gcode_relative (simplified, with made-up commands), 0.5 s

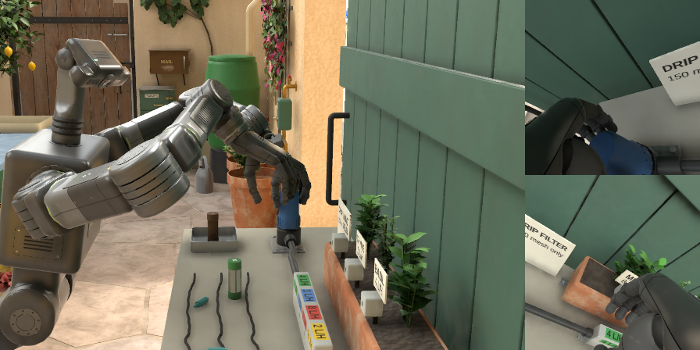R 484 -175 206, 8 -1 -100, 98 -17 8, 39, tips 15 20 125, 21 74 126, 4 74 125, -12 75 122, -27 77 109. L 557 110 116, 1 -1 -100, -90 -43 0, 57, tips 15 -11 125, 21 -82 126, 4 -83 125, -13 -82 121, -28 -85 110. Base. Camera 369 -1432 548, 8 97 -23, 100 -8 0

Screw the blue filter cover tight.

T1 G91 G1 X-0.4 Y-0.8 Z0.0 A0.0 B0.0 C0.0 S39.8
T2 G91 G1 X1.0 Y1.1 Z0.3 A-0.2 B-0.1 C57.3 S55.4
T2 M100 (thumb) -0.7 -2.2 0.8
T2 M100 (index) 0.0 1.0 0.0
T2 M100 (middle) 0.0 1.0 0.0
